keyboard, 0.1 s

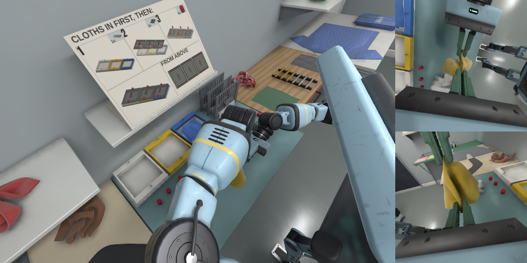R 115 629 358, -63 42 -65, -72 1 70, 9. L 90 538 325, 8 99 7, 72 0 -69, 4. Base. Camera 821, -7 76 65, 100 9 0

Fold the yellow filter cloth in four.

R> a2 r2 s2 k1 j1 x3 L> d1 r4 w1 x4
